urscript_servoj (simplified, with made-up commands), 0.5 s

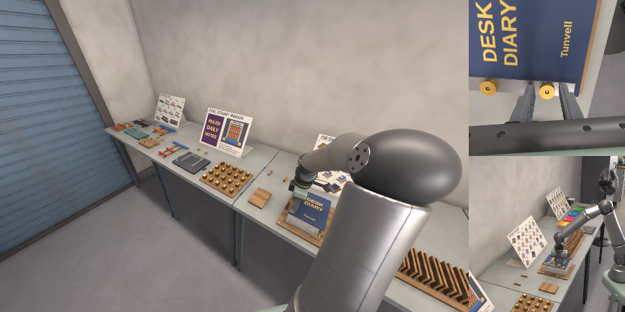R joints 48 17 24 116 -9 49 -74, 427 -199 93, 0 0 -100, -82 57 0, 33. Torso joints 473. Base. Head -9 34. Camera 20 137 653, 82 -12 -56, -15 -99 0
servoj([0.8399, 0.3037, 0.4237, 2.0183, -0.1625, 0.8525, -1.2846])
rq_move(179)
set_torso([0.473])
set_base([0.000, 0.000, 0.0000])
set_head([-0.1508, 0.5942])

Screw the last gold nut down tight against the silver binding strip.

servoj([1.0318, 0.3422, 0.6560, 2.0173, -0.2724, 0.8712, -2.2786])
